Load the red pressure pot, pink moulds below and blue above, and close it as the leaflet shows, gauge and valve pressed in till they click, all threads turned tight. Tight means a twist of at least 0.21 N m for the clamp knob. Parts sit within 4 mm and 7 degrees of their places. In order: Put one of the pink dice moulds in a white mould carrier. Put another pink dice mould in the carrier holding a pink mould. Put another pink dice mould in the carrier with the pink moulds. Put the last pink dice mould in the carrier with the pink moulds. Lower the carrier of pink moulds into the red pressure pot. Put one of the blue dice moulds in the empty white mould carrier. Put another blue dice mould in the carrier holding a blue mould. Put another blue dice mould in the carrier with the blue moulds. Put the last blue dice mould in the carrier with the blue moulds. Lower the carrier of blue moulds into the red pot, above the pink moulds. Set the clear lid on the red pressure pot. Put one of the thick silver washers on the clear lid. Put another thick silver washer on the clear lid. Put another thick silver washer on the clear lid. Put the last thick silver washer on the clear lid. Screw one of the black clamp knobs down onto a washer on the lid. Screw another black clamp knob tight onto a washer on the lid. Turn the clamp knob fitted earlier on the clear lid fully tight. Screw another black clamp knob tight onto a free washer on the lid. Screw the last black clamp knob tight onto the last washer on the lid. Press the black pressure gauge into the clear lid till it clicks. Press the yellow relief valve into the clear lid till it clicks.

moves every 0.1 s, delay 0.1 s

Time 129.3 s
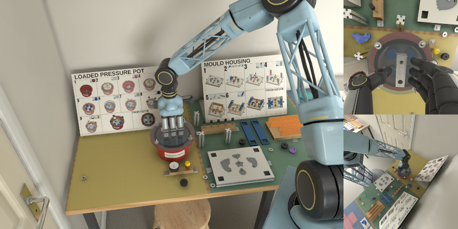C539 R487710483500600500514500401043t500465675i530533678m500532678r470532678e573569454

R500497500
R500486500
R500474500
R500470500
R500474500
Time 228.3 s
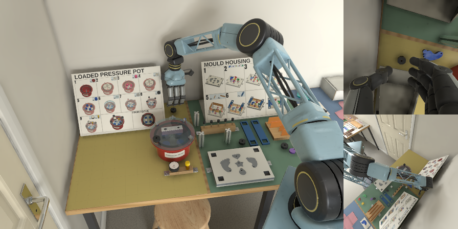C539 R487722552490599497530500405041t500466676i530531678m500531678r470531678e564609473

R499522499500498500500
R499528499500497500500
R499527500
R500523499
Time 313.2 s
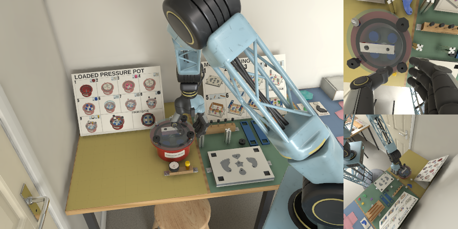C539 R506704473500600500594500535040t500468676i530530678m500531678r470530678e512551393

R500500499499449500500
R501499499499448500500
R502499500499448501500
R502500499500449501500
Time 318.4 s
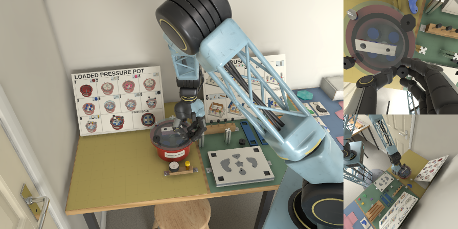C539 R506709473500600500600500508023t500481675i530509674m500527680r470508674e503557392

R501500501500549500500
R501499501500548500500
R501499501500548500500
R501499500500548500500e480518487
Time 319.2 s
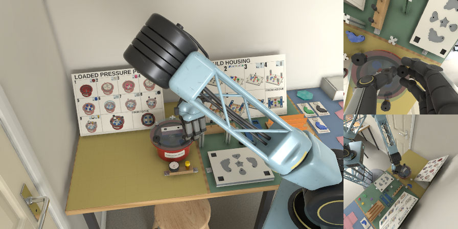C539 R507709474500600500543500410023t500480675i530509674m500527680r470508674e489570384

hold
Rt500517493m500477493
R500499499500498501500t500508497m500489497
Rt500500499m500499500
R499497499500497500500t500499500i500501500m500501500r500501500
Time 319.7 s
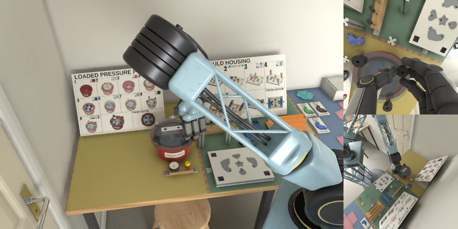C539 R507709474500600500542500409024t500480676i530509674m500527680r470508674e489570384

R499494499500496500500
R500488499t500500499i500502500m500501500r500502500
R501485499500496500500t500499499i500503500r500503500
R500489499500481500500t500495500i500507501m500504499r500507501
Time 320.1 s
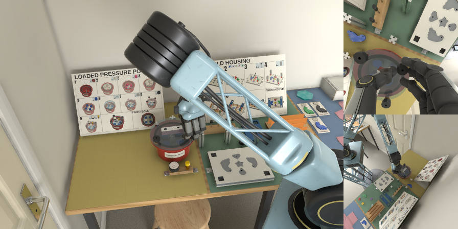C539 R506706474500600500546500411027t500479675i530510674m500529680r470509674e491566382

R499496499500464500500t500491501i500514503m500506499r500515503e514486506
R500499500500455500500t500490501i500516503m500506499r500517503e517485510
R500500500500452500500i500513502m500502499r500514502
R499500499500451500500i500508501m500499499r500508501
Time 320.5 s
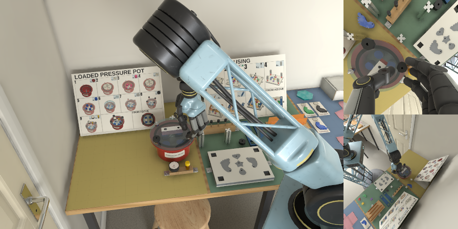C539 R506704474500600500579500438039t500472676i530522677m500534679r470522677e496562384

R500500499500451500500m500497499r500504501
R500500498500452500500i500502501m500497500
R500500498500451500500m500497500
R500499499499450500500r500501500
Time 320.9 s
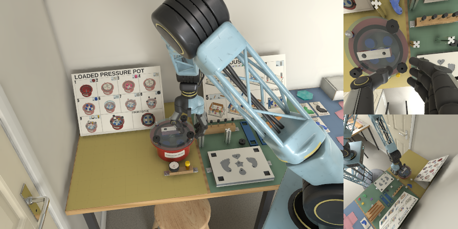C539 R506704473500600500600500505041t500468676i530530678m500533678r470530678e505555390

R501499499499450500500e521488513
R501500499500450501500
R501500499500449501500
R502500500500448500500
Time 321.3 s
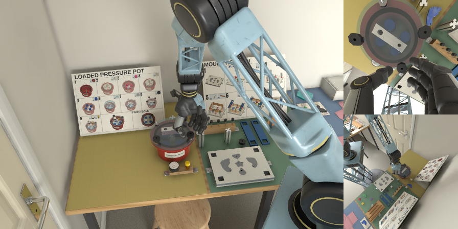C539 R506704472500600500564500577040t500468676i530530678m500531678r470530678e517548397

R502500500499448500500
R501500499499448500500
R502499500500447501500
R502500500500447501500
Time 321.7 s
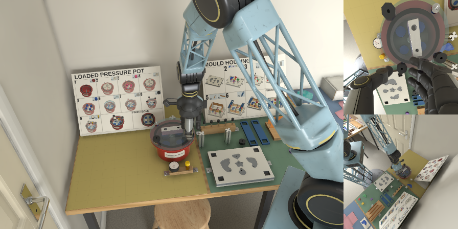C539 R507704472500600500493500600040t500468676i530530678m500531678r470531678e527544403

R502500500500447500500e519496512
R501500501499447500500
R501500501499447500500
R501500502500448500500
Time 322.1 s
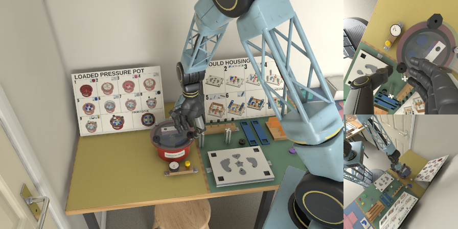C539 R507704472500600500425500566040t500468676i530530678m500531678r470531678e535543408

R501500501500448501500
R500499500499447500500
R501499502499447500500
R500500502500447500500
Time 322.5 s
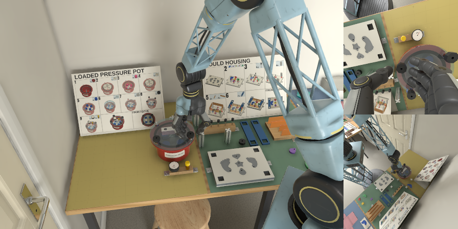C539 R508704473500600500400500495040t500468676i530530678m500531678r470531678e544542414

R499500501500447501500
R499500500499447501500e517501513
R499506501499447500500
R499513501500447500500
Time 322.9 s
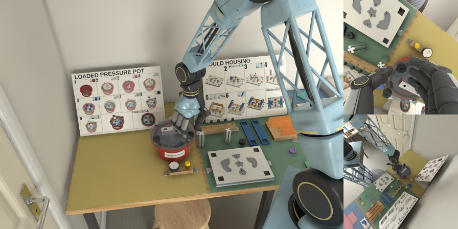C539 R507704473500600500425500434040t500468676i530530678m500531678r470531678e550542418

R499513501500460501500
R500506500500481501500
hold
R500500499500500500500
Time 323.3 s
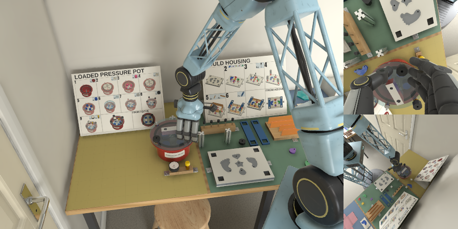C539 R507708474500600500472500404040t500468676i530530678m500531678r470531678e554545424

R500500500
Rt500501500i500499500m500499500
R500501500500498500500t500505500i500496500m500496500r500496500
R500504500500495500500t500508500i500492500m500492500r500493500
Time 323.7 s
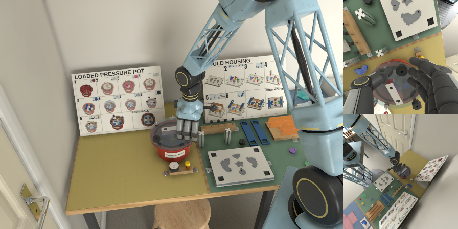C539 R507708474500600500472500404039t500468676i530530678m500531678r470531678e554545424

R501504501t500511500i500490500m500490500r500490500
R500502500500500500500t500506500i500494500m500493500r500489500
R500500500500503500500t500506500i500494500m500500499r500495500
R500501501500504500500t500501500i500495500r500495500
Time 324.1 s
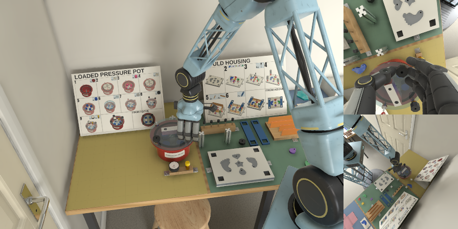C539 R507709474500600500475500403026t500476676i530521678m500526679r470520678e554546425

R501501501500516500500t500510496i500496498m500492497r500498498
R501500499500537500500t500518492i500493496m500485496r500493497
R501500499501552499500t500523489i500491496m500482495r500491496
R501499498501556499500t500522490m500482495
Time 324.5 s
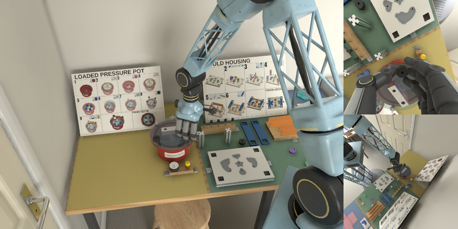C539 R507709474500600499443499418024t500479675i530514676m500527678r470515676e549545422

R500499498500557500500m500481495
R499499498500557500500
R499499498500557499500m500480495
R498499498501556499500t500520491i500499500m500479494r500499500e473501480
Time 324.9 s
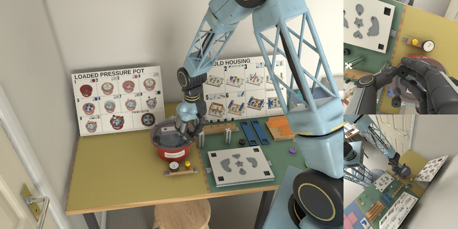C539 R508709473499600499401499486023t500481675i530508674m500528679r470509674e541545417

R497499498501556499500
R497499499501555499500
R497499500500554499500
R497499500500554499500
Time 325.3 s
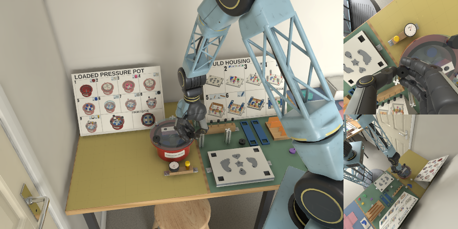C539 R508709472500600500421500562023t500480675i530508674m500527679r470508674e531546410

R497499500500554499500
R497499501500554499500
R497499501500546500500
R498499502500526500500
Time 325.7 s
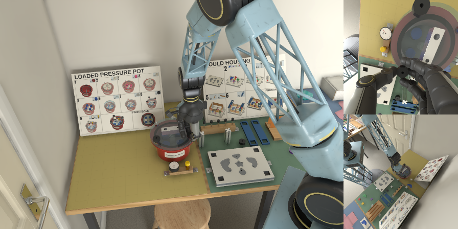C539 R507709472500600500478500598023t500480675i530508674m500527679r470508674e524548405

hold
hold
hold
hold
hold
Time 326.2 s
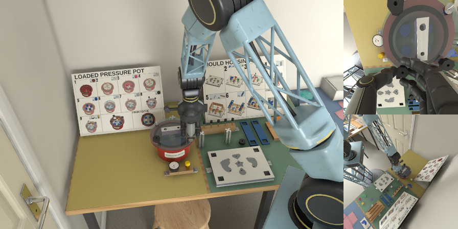C539 R507709472500600500501500600023t500480675i530508674m500527679r470508674e521548403

hold
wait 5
R499499502500511500500t500524489i500498499m500478493r500498499
R499499501500522500500t500525489
R498499501500527500500t500525488i500497499m500477493r500497499e485506490
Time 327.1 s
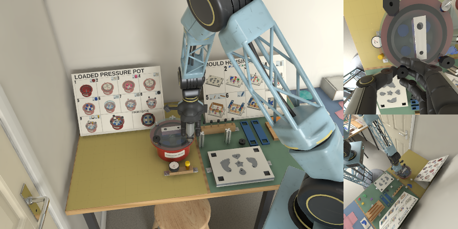C539 R507710472500600500512500599023t500481675i530507674m500527679r470507673e521549403

R498499501500527500500
R498499502500527500500
R498499502500528500500m500475492
R498499502500528500500
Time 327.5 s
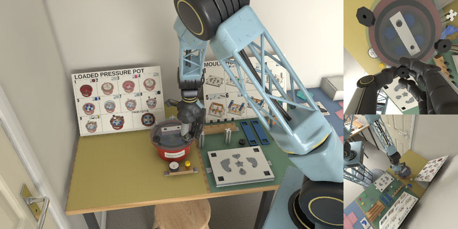C539 R506710472500600500549500587023t500482675i530505673m500528679r470505673e515551399

R498499501499527500500
R498499502499527500500
R498499502500527500500
R498498502500528501500
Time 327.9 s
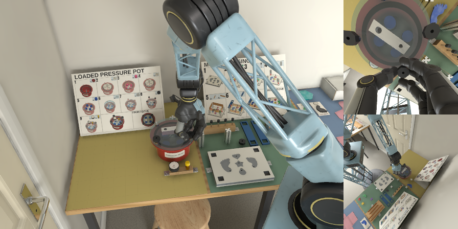C539 R506710472501600500582499557023t500482675i530505673m500529679r470505673e508555395

R499498502500528501500t500523489i500499500m500473491
R499499502500527501500
R499499502500527500500
R499498502500527500500e486510493
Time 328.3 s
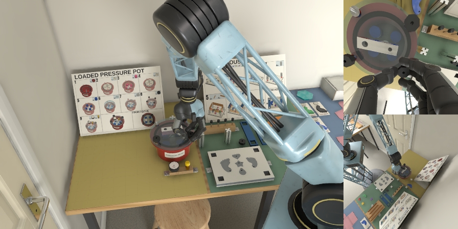C539 R505710473500600500597500525023t500483675i530504673m500529679r470505673e505557393

R500499502500526501500
R500499502500517501500
Rt500522490m500470490r500499500
hold
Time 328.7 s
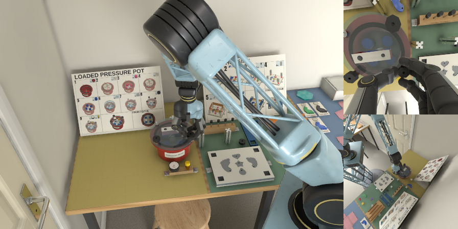C539 R505710473501600500600499496023t500483675i530504673m500530679r470505673e500560390

hold
R500499501500511501500
R501499502500523501500
R501499502500529500500
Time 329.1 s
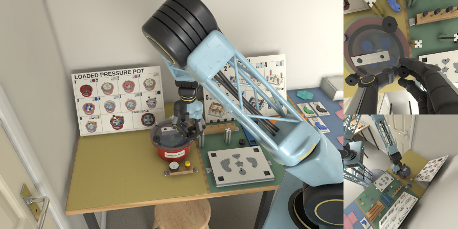C539 R505709473500600500598500481023t500484675i530504673m500530679r470504673e498562389

R501499502500529500500e487511492
R501499501500529501500
R501499501500528501500
R501499501500518500500
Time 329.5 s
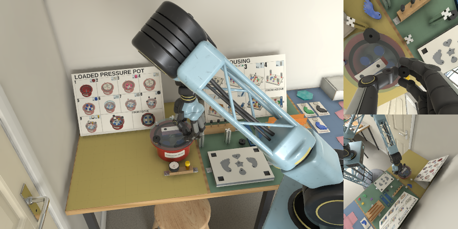C539 R505709474500600500585500447023t500483675i530504673m500530679r470504673e494565387

hold
hold
hold
hold
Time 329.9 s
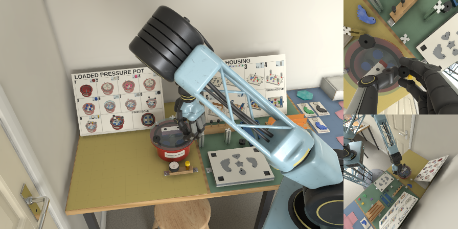C539 R506709474501600499579499439023t500484675i530504673m500530680r470504673e492567386

hold
hold
R500498499
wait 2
R501498500500502501500t500517493i500499500m500476493
Rt500506498m500492498
Rt500499500i500501500m500501500
Rr500501500
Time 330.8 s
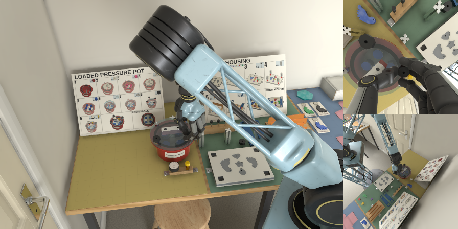C539 R506709474500600499579499439024t500483676i530503673m500530680r470504673e492567387

Rt500500499i500502500r500502500
Rt500500499i500502500m500501500
Rt500498499i500504500m500502499r500504500
Rt500492499i500512502m500505499r500512502
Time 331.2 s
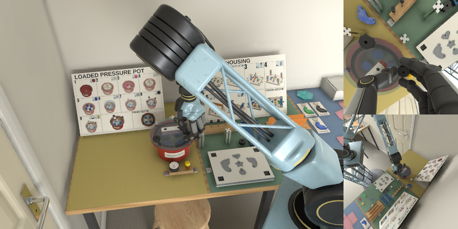C539 R506709474500600500578500438029t500480676i530505673m500533680r470506673e493566386

Rt500487500i500519504m500506499r500518504
Ri500519504m500505499r500519504
Ri500514503m500501499r500514503
R499500500t500495501i500508502r500508502
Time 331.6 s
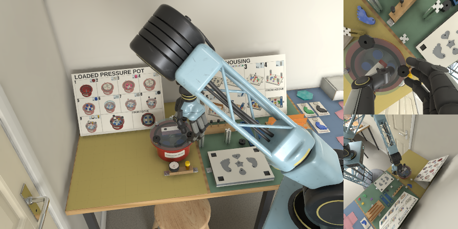C539 R506709474500600499578500438044t500471675i530526677m500538678r470526677e493566386

Rt500495501m500498500
Rm500497500
R500497501t500494501i500501500m500496500r500501500
R500484501i500501500
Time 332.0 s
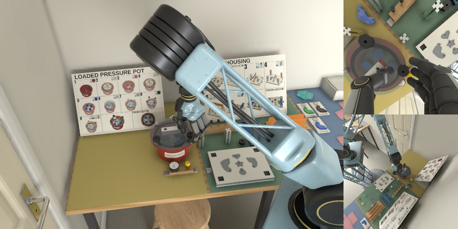C539 R506709474500600499578500438042t500470675i530529678m500536678r470529678e493566386

R500470501t500494501m500497500
R500464500t500497501m500497500e509485483
R500468500t500501500m500497500
R499481500m500497500
